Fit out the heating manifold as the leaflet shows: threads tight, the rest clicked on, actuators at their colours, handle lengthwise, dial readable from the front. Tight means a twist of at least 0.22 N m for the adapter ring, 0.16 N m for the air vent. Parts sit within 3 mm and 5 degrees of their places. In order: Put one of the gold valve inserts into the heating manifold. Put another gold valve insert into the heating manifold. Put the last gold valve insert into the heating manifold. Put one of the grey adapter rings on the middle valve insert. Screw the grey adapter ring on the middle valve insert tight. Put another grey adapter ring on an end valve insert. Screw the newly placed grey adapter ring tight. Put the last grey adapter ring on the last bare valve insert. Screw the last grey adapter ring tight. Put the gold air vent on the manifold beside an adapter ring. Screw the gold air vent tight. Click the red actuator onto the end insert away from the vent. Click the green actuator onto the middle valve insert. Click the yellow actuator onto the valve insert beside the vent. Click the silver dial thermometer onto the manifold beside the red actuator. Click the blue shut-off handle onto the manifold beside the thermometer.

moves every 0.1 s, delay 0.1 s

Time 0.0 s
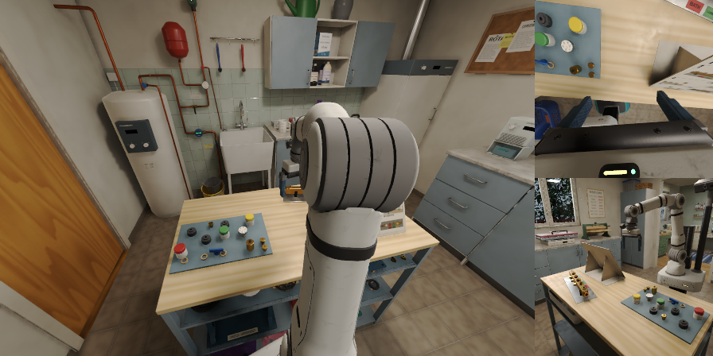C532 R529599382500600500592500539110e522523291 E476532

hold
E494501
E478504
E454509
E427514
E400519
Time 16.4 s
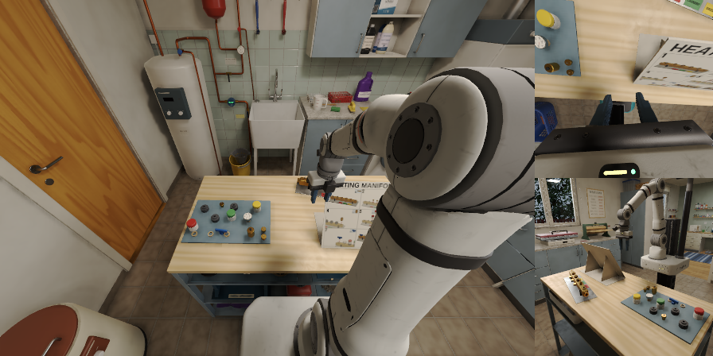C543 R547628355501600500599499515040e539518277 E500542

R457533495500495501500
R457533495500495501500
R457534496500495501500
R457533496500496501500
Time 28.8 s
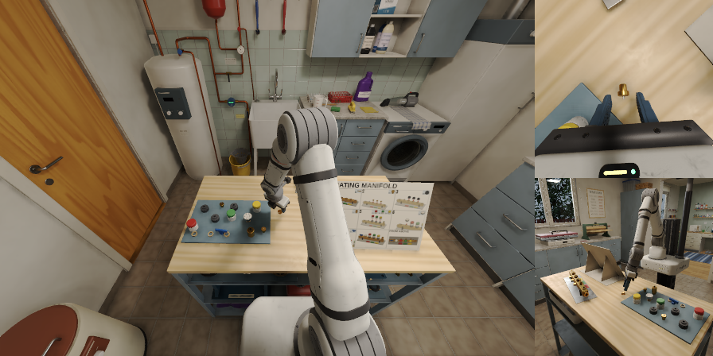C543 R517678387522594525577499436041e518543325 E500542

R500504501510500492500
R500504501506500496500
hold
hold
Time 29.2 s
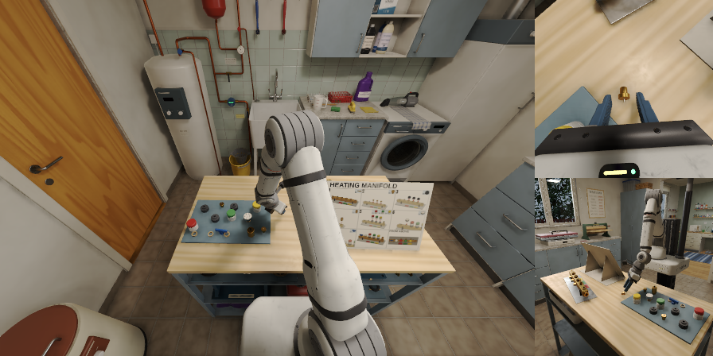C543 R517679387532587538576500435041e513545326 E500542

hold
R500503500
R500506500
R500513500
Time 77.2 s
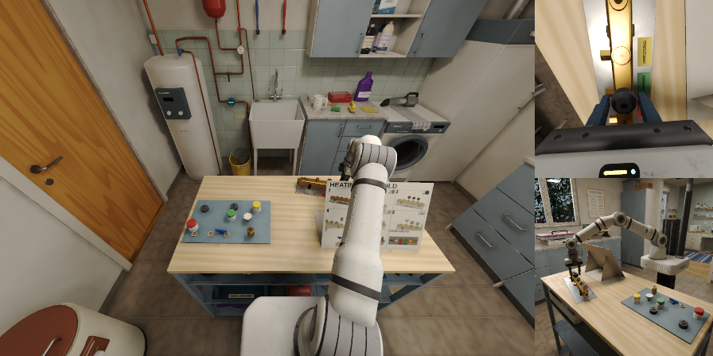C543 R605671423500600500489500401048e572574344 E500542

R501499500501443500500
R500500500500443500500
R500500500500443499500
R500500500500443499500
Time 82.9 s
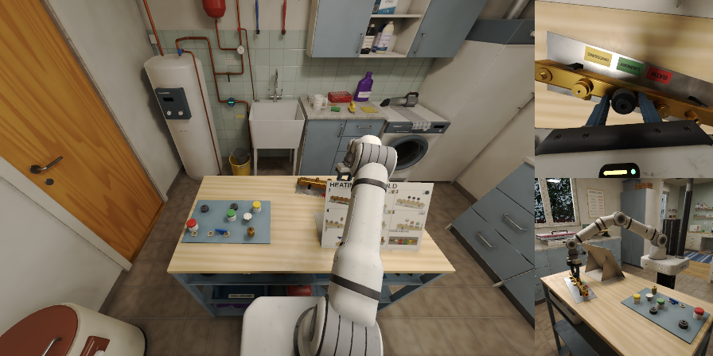C543 R605671423500600500402500478048e572574344 E500542

R500500500500444500500
R500500500500443500500
R500499500500442500500
R500500500500443500500
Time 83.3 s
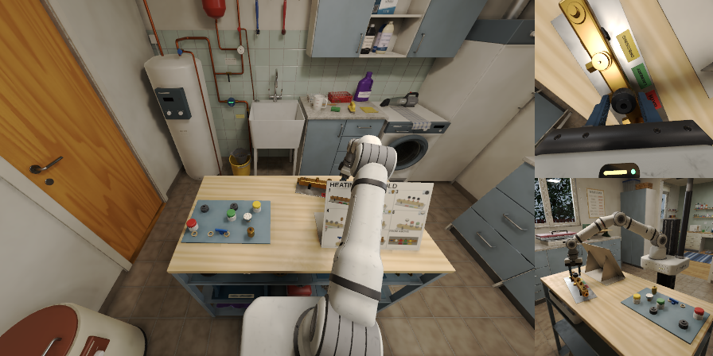C543 R605671423500600500450500413048e572574344 E500542

R500500500500443500500
R500500500500443500500
R500499500500443500500
R500499499500443500500
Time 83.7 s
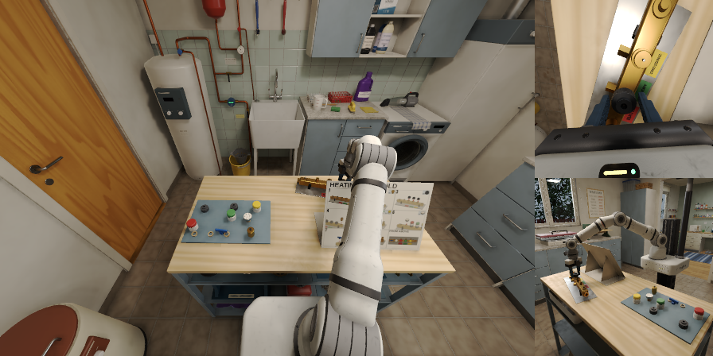C543 R605671423500600500531500405048e572574344 E500542

R500500499500443500500
R500500500500443500500
R500500500500443500500
R500500500500443499500
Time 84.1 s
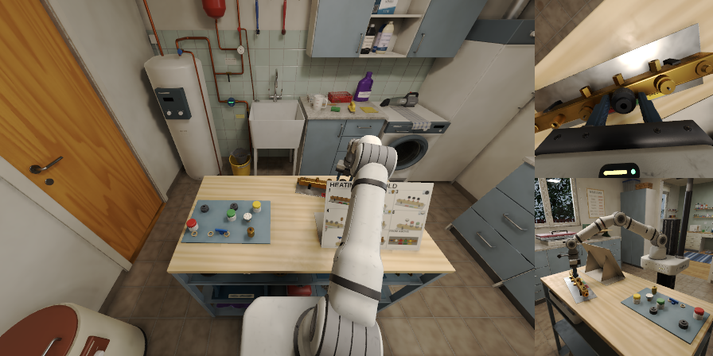C543 R605671423500600500591500459048e572574344 E500542

R500500499500443499500
R500499500500443500500
R500499500500443500500
R500500500500443500500
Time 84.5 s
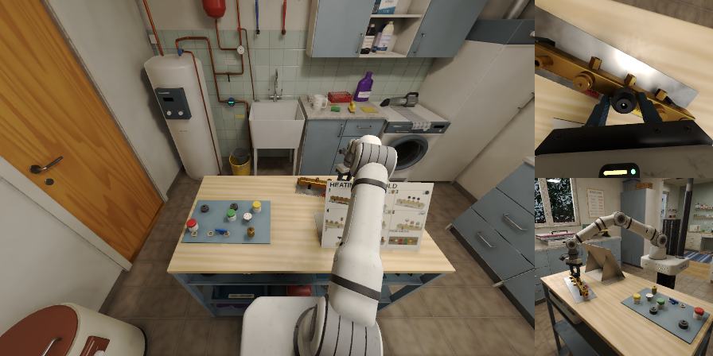C543 R605671423500600500592500539048e572574344 E500542

R499500500500443500500
R500500500500443500500
R500500500500447500500
R500499499500466500500
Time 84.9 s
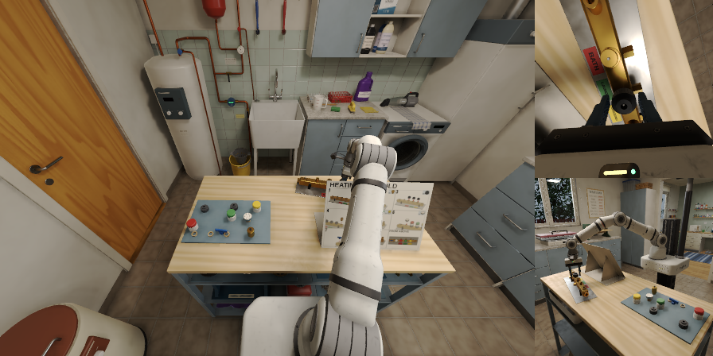C543 R605671423500600500533500594048e572574344 E500542

hold
hold
R500500500500500500460
R500500500500500500460
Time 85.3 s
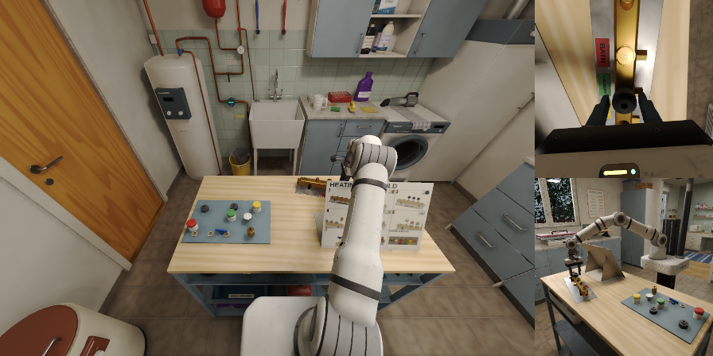C543 R605671423500600500514500599048e572574344 E500542

R500500500500500500460
R500500500501500500460
R500500499500500500490
R500500499500500500490
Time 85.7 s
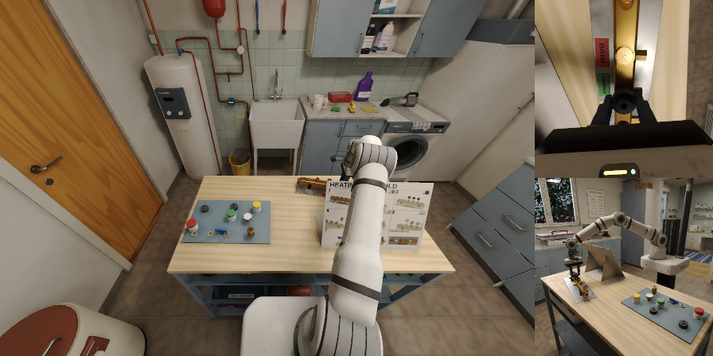C543 R605671423500600500513500599038e572574344 E500542

R500500499500504500490
R500500499500523500500
R500500499500544500500
R500500499500555500500
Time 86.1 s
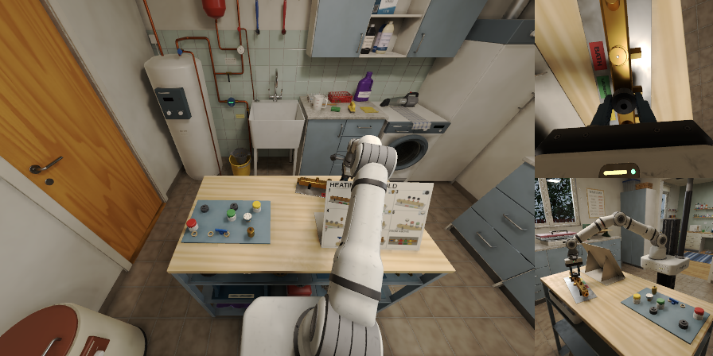C543 R605671423500600500534500594037e572574344 E500542

R500500499500557500500
R500500499500557500500
R500500499500557500500
R500500499500558500500
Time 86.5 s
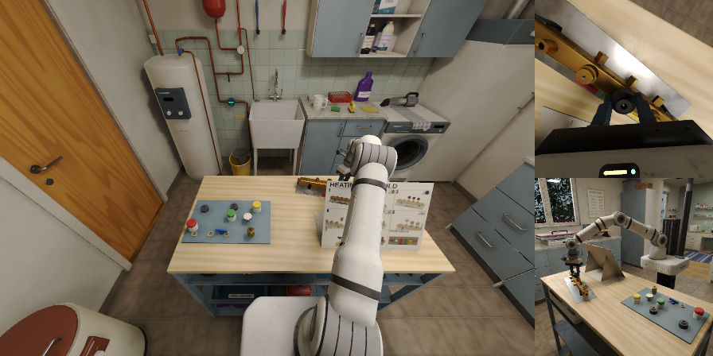C543 R605671423500600500592500538037e572574344 E500542

R500500499500558501500
R500500499500557501500
R500500499500557501500
R500500499500557501500
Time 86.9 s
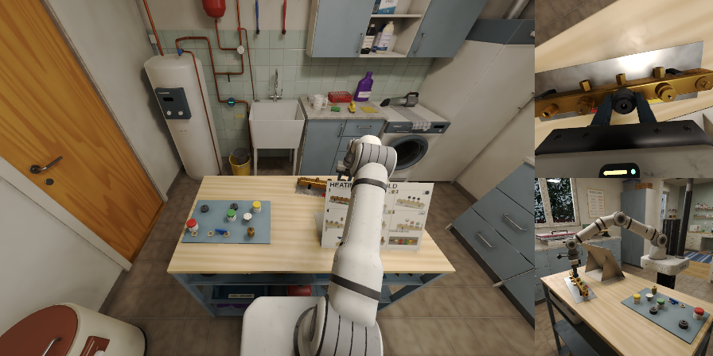C543 R605671423501600500590499457037e572574344 E500542

R500500499500557501500
R500500499501558501500
R500500499501558501500
R500500499501557501500
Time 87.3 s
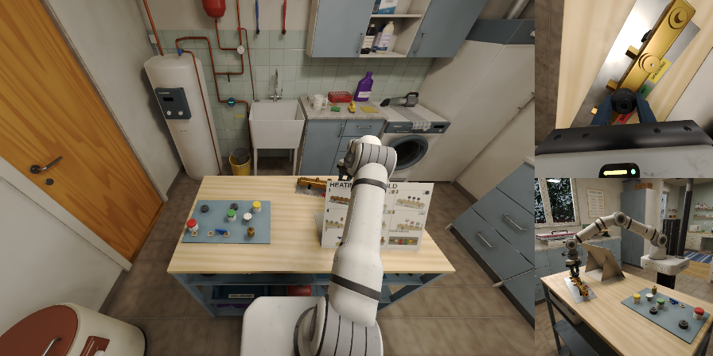C543 R605671423500600500529500404037e572574344 E500542

R500500499501557500500
R500500499501557500500
R500500500501557500500
R500500500500557500500
